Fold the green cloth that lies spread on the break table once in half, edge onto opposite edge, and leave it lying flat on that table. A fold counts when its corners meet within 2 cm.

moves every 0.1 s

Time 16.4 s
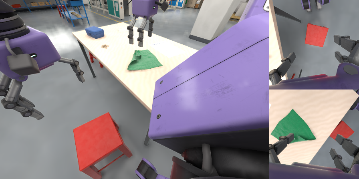C549 R512549380500600500443500418128e578483327 L445555295500600500443500418128e397505226

R500500500500500500460
R500502501500504503460
R501506503500511507460
R501510505500518512460
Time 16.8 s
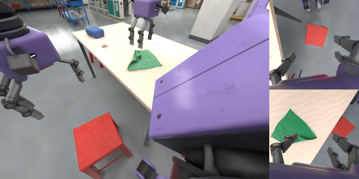C549 R512551381493600500434496425104e579483326 L445555295500600500443500418128e397505226

R501513506500524516460
R501516508499527517460
R501519510499527518460e520506487
R501521510500527518460e520509488
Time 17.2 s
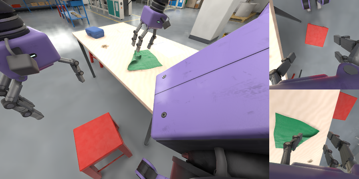C549 R512559385468595507414475456076e586483320 L445555295500600500443500418128e397505226

R500521511500527518462
R499521510500527518500
R499521511500527517500
R499521511499527517500
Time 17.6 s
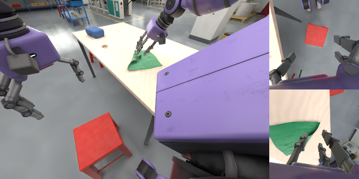C549 R512568390451584524413451493045e592484315 L445555295500600500443500418128e397505226

R498521511499528518500
R497521511500528517500
R495520510500527517500
R494519509500527518500
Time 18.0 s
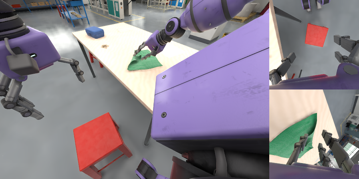C549 R511576394445571543430432523045e590482316 L445555295500600500443500418128e397505226

R494517509500527518500
R496514507500524515500e471491519
R497510505500520512500e473493517
R497507503500513508500e484499512
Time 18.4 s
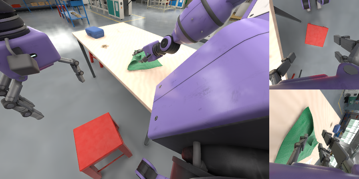C549 R509582397450558564463419545045e579479323 L445555295500600500443500418128e397505226

Re494501505
hold
hold
R500501501
R497508505
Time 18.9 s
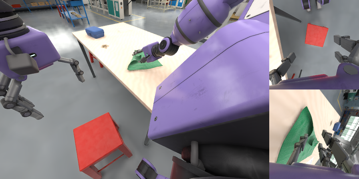C549 R509582398450557565465418545045e577480324 L445555295500600500443500418128e397505226

R493514509
R490516515
R489514519
R489510519
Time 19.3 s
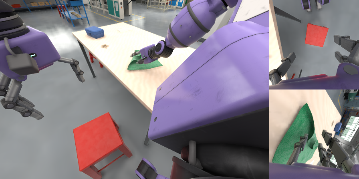C549 R505589404450557565465418545045e575486331 L445555295500600500443500418128e397505226

R490505519
R493502519e492506509
R497501518e493504507
R501500516
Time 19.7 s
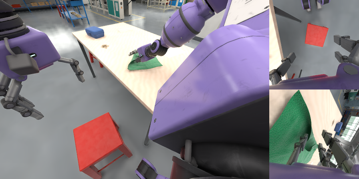C549 R502591412450557565465418545045e572490336 L445555295500600500443500418128e397505226

R504500515
R505500513
R505500511
hold
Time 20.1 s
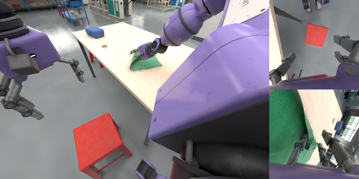C549 R503591417450557565465418545045e572492337 L445555295500600500443500418128e397505226

hold
R500500500
hold
hold
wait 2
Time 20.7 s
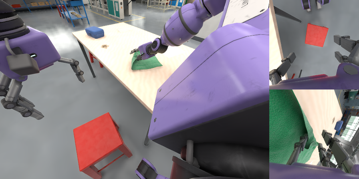C549 R504591418450557565465418545045e572492337 L445555295500600500443500418128e397505226

R502499495
R505499489
R508499485500502500500
R511499485500504500505
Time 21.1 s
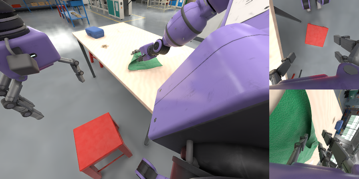C549 R506590414452557566466418546045e573490335 L445555295500600500443500418128e397505226

R513498489500507500500
R514497496500508500510
R514495503499509500500
R512495509499509500500e489490499
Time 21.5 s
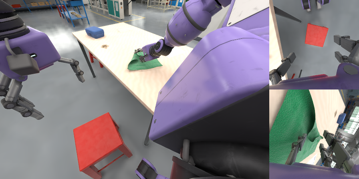C549 R513589413460558571472418550055e571485333 L445555295500600500443500418128e397505226

R508497510500507500500e484492502
R504499508500505500500e484494503
hold
R500499501
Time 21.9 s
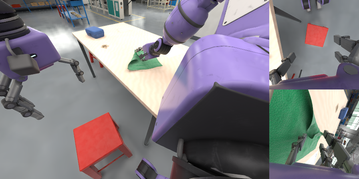C549 R514588415465558574475418552055e566482334 L445555295500600500443500418128e397505226

hold
hold
R494501511e490502505
R488501521e481505511
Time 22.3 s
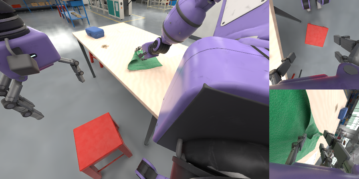C549 R512588419465557574475418552055e564483335 L445555295500600500443500418128e397505226

R485503525e479507512
R486501526e481508511
R489500524e485508509
R491497521e489506507
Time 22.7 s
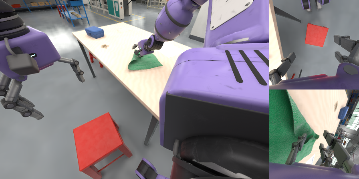C549 R507588430465558574475418552055e556486339 L445555295500600500443500418128e397505226

R496492515e491499502
R502485511e494493497
R510484510e500493495
R517488511e507497496
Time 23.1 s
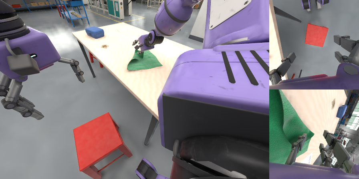C549 R509583435465558574475418552055e554484339 L445555295500600500443500418128e397505226

R523497513
R525504515
R525511515
R523514514
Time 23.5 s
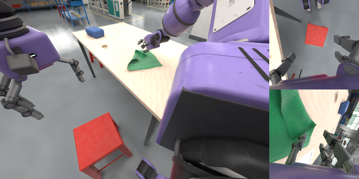C549 R520585441465558573475418552055e562489340 L445555295500600500443500418128e397505226

R519514511
R514511509
R508506505
hold
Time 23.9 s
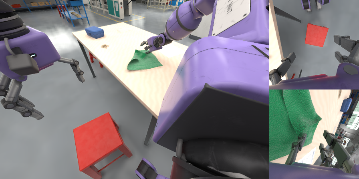C549 R525589444464558574475418552055e567495341 L445555295500600500443500418128e397505226

hold
hold
R501501500
hold
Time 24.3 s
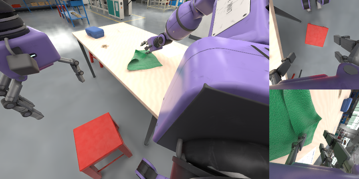C549 R525589444465558574475418552055e567495341 L445555295500600500443500418128e397505226

hold
hold
hold
hold
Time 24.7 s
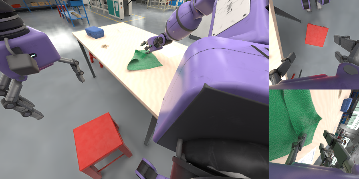C549 R525589444465558574475418552055e567495341 L445555295500600500443500418128e397505226

hold
hold
R499499500500498499510
R500498500500495497500
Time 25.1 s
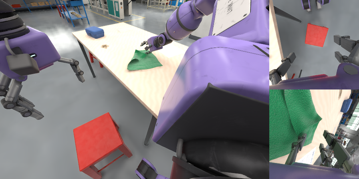C549 R525589444464558573473419551055e567495341 L445555295500600500443500418128e397505226

R500497500500494496500
R500498500499494496500
R499498499499494497500
R499498499500494497500
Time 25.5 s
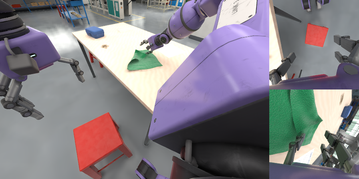C549 R525588444460561569464421549065e571497340 L445555295500600500443500418128e397505226

R501497501500494496500
R502497501499492494500
R501497500499490494500
R499498498499490494500
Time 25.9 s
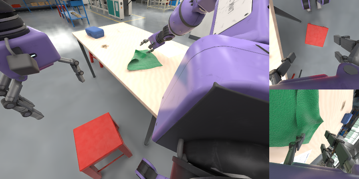C549 R525587444458564564453424545065e567495341 L445555295500600500443500418128e397505226

R498497498499490494500
R499496499499490494500
R500496499499490493500
R498493498498483489500
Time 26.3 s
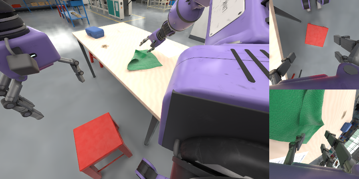C549 R525585443455570555437431536065e562492342 L445555295500600500443500418128e397505226

R496489496497473484500
R494489493497469481500
R493492491497468480500
R491495490497468479500
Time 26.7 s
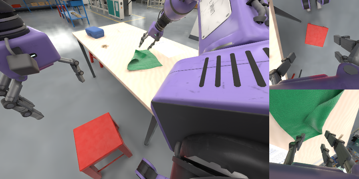C549 R522581440457585530411455502065e553493344 L445555295500600500443500418128e397505226

R490499490497468479500
R490503490497468480500
R491506491497469481500
R492507492497469481500
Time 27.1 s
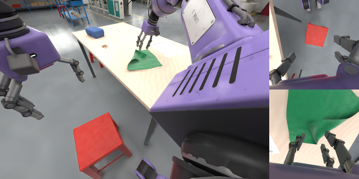C549 R518581437474596511409479464065e542501349 L445555295500600500443500418128e397505226

R493509492497469481500
R496510494497472483500
R498508496498477486500
R500505498499486491500
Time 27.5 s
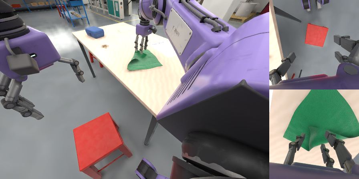C549 R516585434499600500431499427065e529512351 L445555295500600500443500418128e397505226

R500502499
hold
hold
hold
hold
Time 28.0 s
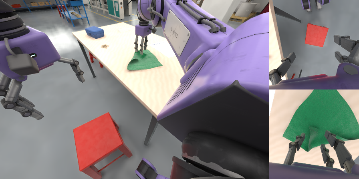C549 R516585434500600500432500426065e527513351 L445555295500600500443500418128e397505226

R499506501500502500500
R499513502500503500500
R499519502500503500500
R500519501
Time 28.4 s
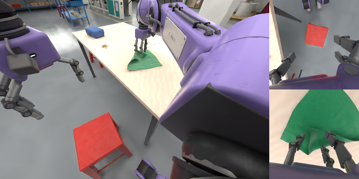C549 R516590434500600500430500429065e527517351 L445555295500600500443500418128e397505226

R499515500
R500510500500499500489
R499506500
R499503500
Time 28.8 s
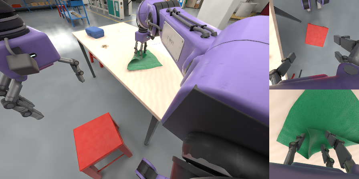C549 R516595434500600500430500429065e526521352 L445555295500600500443500418128e397505226

hold
hold
R500500500500500500490
hold
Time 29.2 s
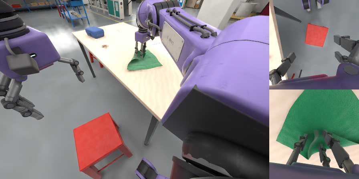C549 R515596434500600500430500429043e526521352 L445555295500600500443500418128e397505226

R500500499
hold
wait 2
R499500500500500500490
hold
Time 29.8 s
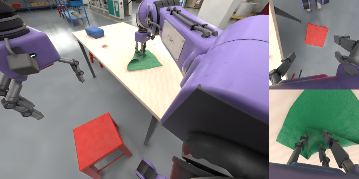C549 R515596434500600500430500429044e526520352 L445555295500600500443500418128e397505226

hold
hold
hold
R500500500500500500495
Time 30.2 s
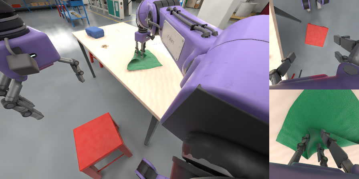C549 R515596434500600500430500429034e526520352 L445555295500600500443500418128e397505226

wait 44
R500500500500500500490
R499500499
R499500499500500500490
R499501499500500500490
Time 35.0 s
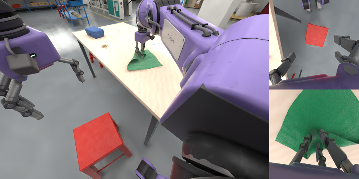C549 R515596434500600500430500429021e526519351 L445555295500600500443500418128e397505226

R500502500500501500490
R500501500500500500490
R500500500500500500490
R500500499
